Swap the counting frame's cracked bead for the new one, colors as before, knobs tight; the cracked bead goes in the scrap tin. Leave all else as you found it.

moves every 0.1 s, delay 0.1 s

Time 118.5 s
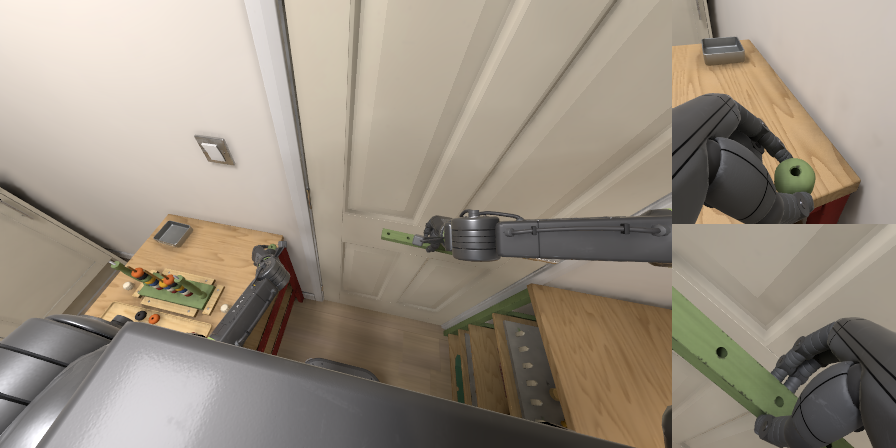C554 R560621322500600500523500597023t513521604i520557605m505557605r492536547l482535543e616541269 L447669343517573566597500474014t513480604i513442605m505463553r492466548l482465543e432624238 E512554

L511488473500495500500
L506493484
hold
L501499498
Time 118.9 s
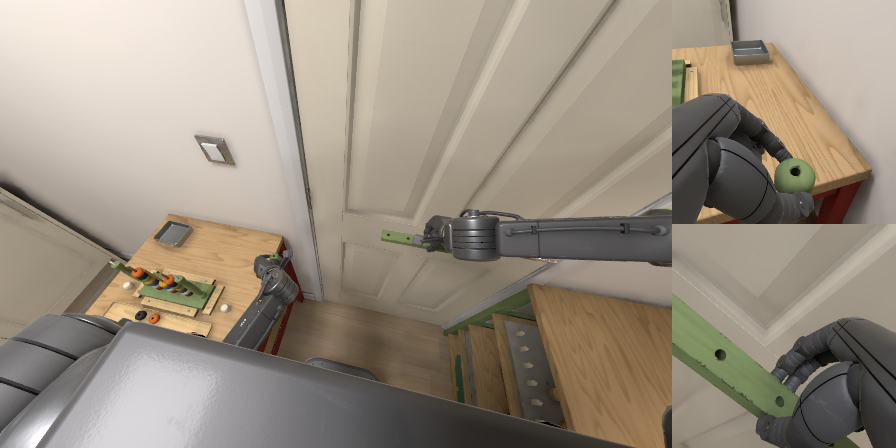C554 R560621322500600500523500597023t512522604i520557605m506557605r492536547l482535543e616541270 L450665334514573566598500479015t513480604i513442605m505462553r492465547l482465543e435624233 E512554

Lr499499499
Rt502515496
B499500500
B493500500
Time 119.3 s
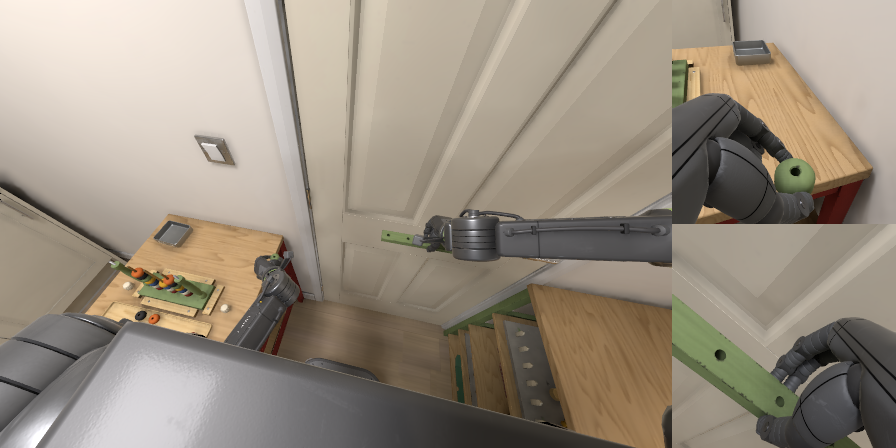C554 R560621322500600500523500597023t512522604i520557605m506557605r492536547l482535543e616541269 L451665334514573566598500479015t513480604i513442605m505462553r491464547l482465543e435624233 E512554

B481500500
B468500500
B456500500
B447500499
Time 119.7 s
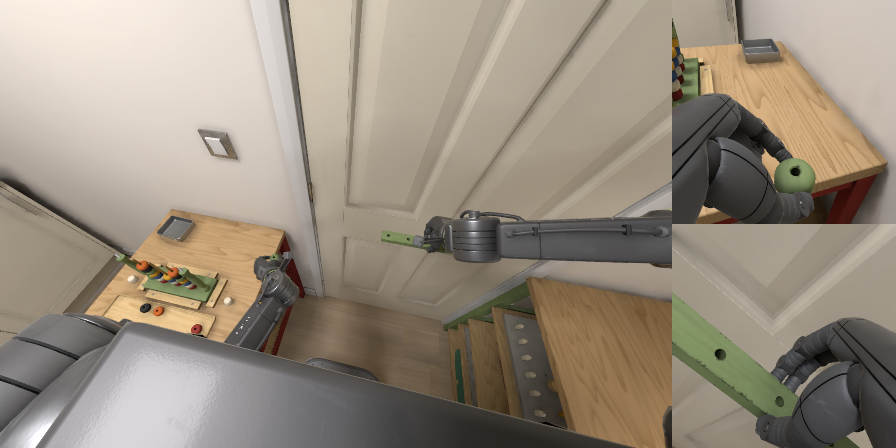C555 R560621321500600500523500597023t512521604i520557605m506557605r492536547l482535543e615541267 L450665332514574566598500479015t513480604i513442605m505462553r491464547l482465543e434624230 E512554

B441500499
B439500500
B440500500
B444500500
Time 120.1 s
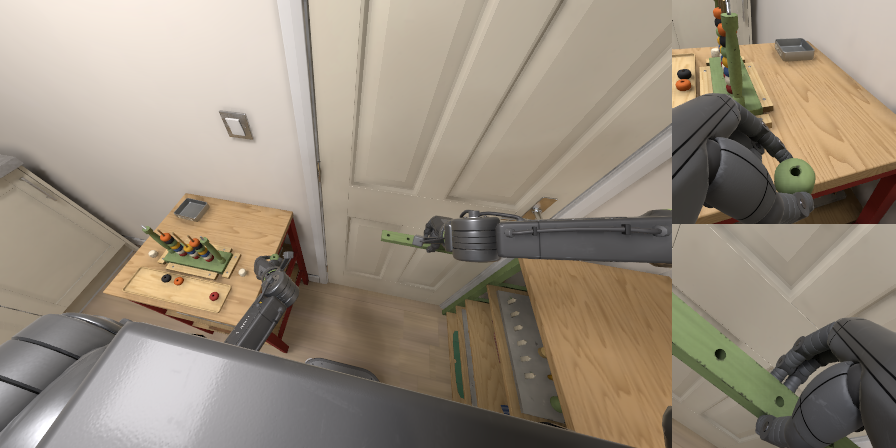C554 R560620322500600500523500597023t512521604i520557605m506557605r492536547l482535543e616541270 L451665334514573567598500479015t513480604i513442605m505462553r491464547l482465543e435624234 E512554

B451500500
B461500500
B473500499
L500501502 B486500500
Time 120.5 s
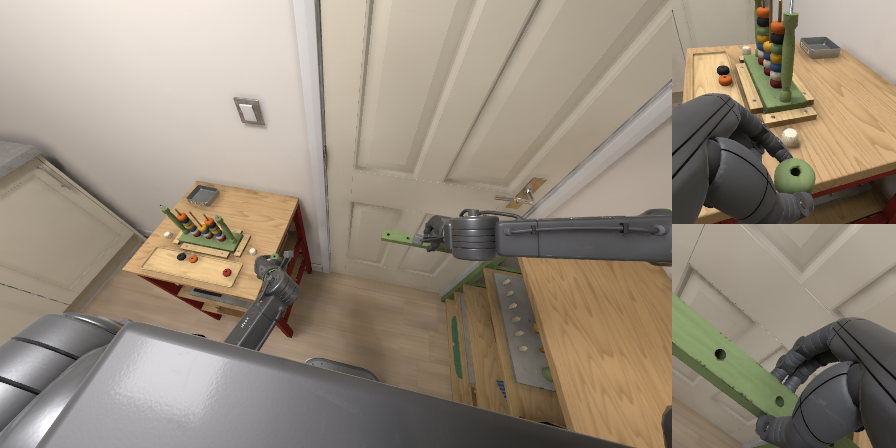C554 R561620323500600501523499597023t512521604i520557605m506557605r492536547l482535543e616542272 L451665335514573567598500479015t513480604i513442605m505462553r491464547l482465543e435624235 E512554

B496503500
B501511500
B501522499
L496501500500500499500 B500533499
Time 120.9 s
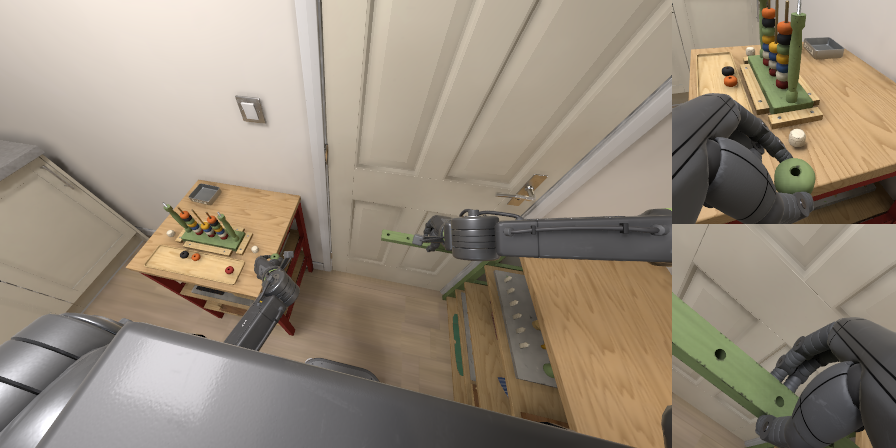C554 R559621322499600500523500597023t512521604i520557605m506557605r492536547l482535543e613541269 L449665334513574566598501479015t513480604i513442605m505462553r491464547l482465543e432624233 E512554

L494500497 B500542500
B500550500
B499556499
B499560499
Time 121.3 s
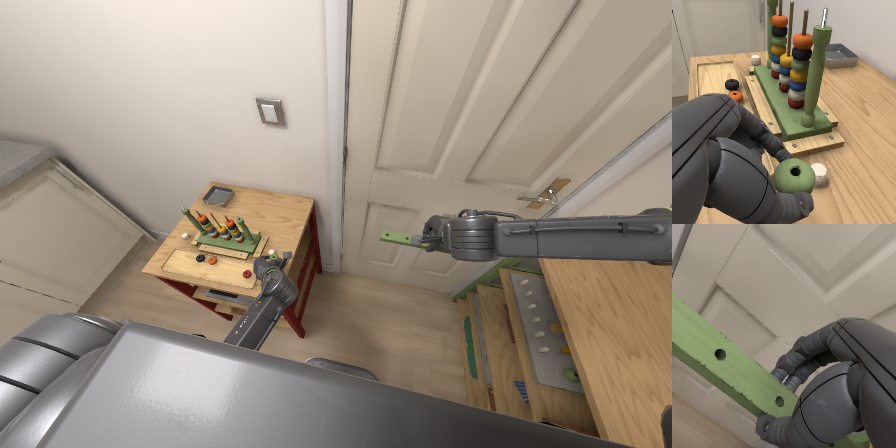C554 R560620322500600500522500597023t512521604i520557605m506557605r492536547l482535543e615541270 L450665334514573567598500479015t513480604i513442605m505462553r491464547l482465543e434624233 E512554

B500562499
B501562499
B501561499
B500557499
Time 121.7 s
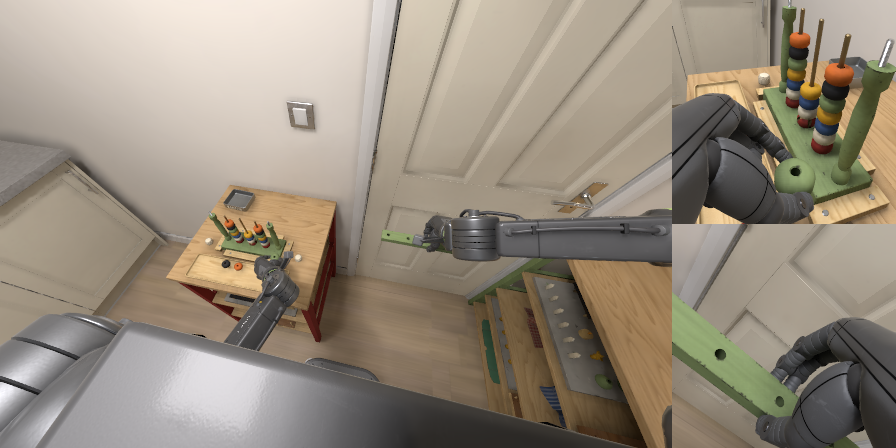C554 R560621322500600500523500597023t512521604i520557605m506557605r492536547l482535543e616541269 L451665334514573566598500479015t513480604i513442605m505462553r491464547l482465543e435624233 E512554

B500552499
B500544499
B500536499
B500526500
